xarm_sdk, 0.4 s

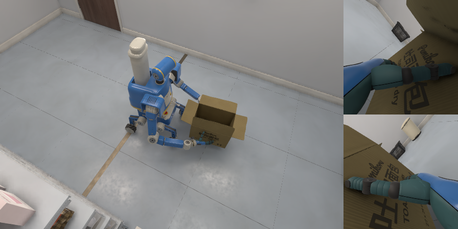R 558 -121 250, 21 98 -4, 94 -22 -28, 96, tips 105 -2 82, 25 130 111, 5 139 114. L 553 113 251, 25 -97 -4, -93 -25 28, 96, tips 105 1 83, 24 -126 113, 5 -137 116. Base. Camera 544 -1096 1959, -19 53 -83, 94 34 0
right.set_servo_cartesian([558.1, -120.6, 250.1, -98.1, -73.6, -4.6])
right.set_gripper_position(850)
right.move_thumb(105.3, -1.6, 81.6)
right.move_index(24.6, 129.8, 110.8)
right.move_middle(5.4, 138.6, 113.9)
left.set_servo_cartesian([552.8, 112.7, 250.7, 98.2, -73.7, 6.6])
left.set_gripper_position(850)
left.move_thumb(104.6, 1.1, 82.8)
left.move_index(24.0, -125.8, 113.2)
left.move_middle(5.1, -136.6, 115.7)
base.move(0.0, 0.0, 0.0)

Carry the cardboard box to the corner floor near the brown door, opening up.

right.set_servo_cartesian([556.5, -111.2, 250.9, -102.4, -73.9, 0.8])
right.move_thumb(100.5, -5.5, 87.2)
right.move_index(24.7, 130.3, 111.0)
right.move_middle(4.7, 133.9, 117.3)
left.set_servo_cartesian([551.7, 104.6, 250.6, 102.1, -73.9, 1.6])
left.move_thumb(100.5, 3.7, 88.1)
left.move_index(23.5, -123.4, 114.5)
left.move_middle(3.9, -132.6, 117.8)
base.move(98.2, 6.9, 3.3)
